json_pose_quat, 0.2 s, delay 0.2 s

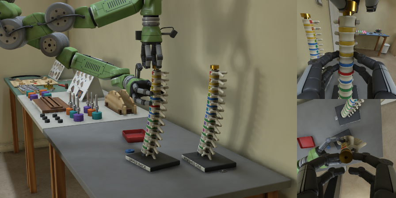R 601 -304 346, 0 0 -100, -9 -100 0, 23, tips 18 -20 129, 18 19 130, -18 12 127, -18 -12 127. L 615 -296 248, 30 -94 -17, -95 -30 0, 29, tips 18 22 146, 18 -23 146, -18 -24 146, -18 23 146. Base. Camera 213 -1712 520, 25 95 -19, 97 -26 -1
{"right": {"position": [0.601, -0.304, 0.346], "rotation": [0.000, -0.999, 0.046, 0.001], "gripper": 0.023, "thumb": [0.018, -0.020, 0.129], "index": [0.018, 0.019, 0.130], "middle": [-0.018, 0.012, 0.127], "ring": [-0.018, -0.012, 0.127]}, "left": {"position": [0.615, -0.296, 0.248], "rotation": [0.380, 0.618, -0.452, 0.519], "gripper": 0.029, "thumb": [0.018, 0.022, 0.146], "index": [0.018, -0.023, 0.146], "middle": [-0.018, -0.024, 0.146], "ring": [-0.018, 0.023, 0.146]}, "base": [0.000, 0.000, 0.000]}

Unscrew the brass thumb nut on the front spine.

{"right": {"position": [0.607, -0.318, 0.347], "rotation": [-0.001, -0.920, -0.392, -0.002], "gripper": 0.008, "thumb": [0.018, -0.013, 0.127], "index": [0.018, 0.006, 0.126], "middle": [-0.018, 0.006, 0.126], "ring": [-0.018, -0.006, 0.126]}, "left": {"position": [0.615, -0.296, 0.247], "gripper": 0.014, "thumb": [0.018, 0.006, 0.140], "index": [0.018, -0.002, 0.138], "middle": [-0.018, -0.002, 0.138], "ring": [-0.018, 0.002, 0.138]}}
